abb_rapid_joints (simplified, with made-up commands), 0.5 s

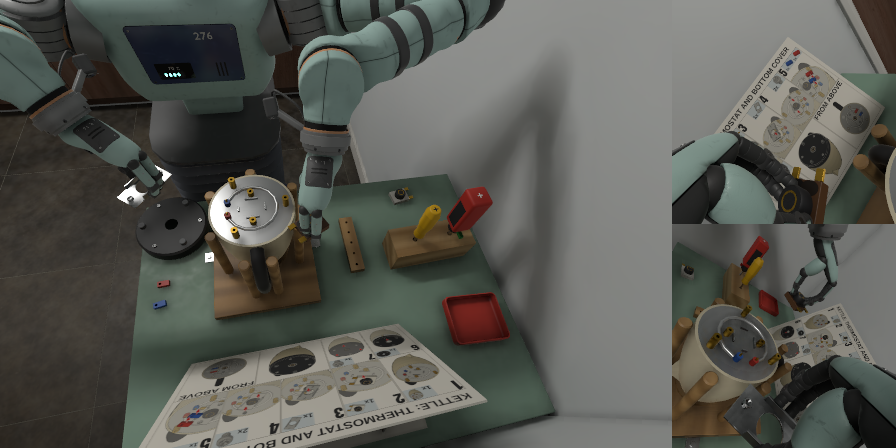R joints 93 70 -57 136 107 -78 65, 385 -74 266, 0 0 -100, 64 77 0, 33, tips 12 17 104, 18 61 105, 3 62 105. L joints 113 80 -87 124 99 -73 82, 494 175 268, 0 0 -100, -97 23 0, 20, tips 12 -23 104, 17 -56 105, 3 -55 105. Torso joints 206. Base. Camera 740 130 693, -47 17 -87, 19 98 8
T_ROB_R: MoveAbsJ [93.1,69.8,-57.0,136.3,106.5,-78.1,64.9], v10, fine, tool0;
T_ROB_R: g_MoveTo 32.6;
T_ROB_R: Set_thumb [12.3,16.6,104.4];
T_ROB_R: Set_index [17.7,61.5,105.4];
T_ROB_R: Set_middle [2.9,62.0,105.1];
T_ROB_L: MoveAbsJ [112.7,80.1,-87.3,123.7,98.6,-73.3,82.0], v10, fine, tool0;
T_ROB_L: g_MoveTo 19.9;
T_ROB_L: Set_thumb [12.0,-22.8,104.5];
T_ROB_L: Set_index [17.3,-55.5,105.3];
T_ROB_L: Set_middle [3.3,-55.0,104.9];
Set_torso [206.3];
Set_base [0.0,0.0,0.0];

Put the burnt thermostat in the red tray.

T_ROB_R: g_MoveTo 17.8;
T_ROB_R: Set_thumb [15.3,36.6,99.4];
T_ROB_R: Set_index [16.9,48.2,102.2];
T_ROB_R: Set_middle [3.2,54.6,103.0];
T_ROB_L: MoveAbsJ [113.8,79.0,-90.3,109.7,100.2,-81.6,90.7], v200, fine, tool0;
T_ROB_L: g_MoveTo 4.9;
T_ROB_L: Set_thumb [14.6,-39.5,99.6];
T_ROB_L: Set_index [17.0,-44.2,101.9];
T_ROB_L: Set_middle [3.6,-50.7,103.3];
Set_base [0.2,0.1,0.0];
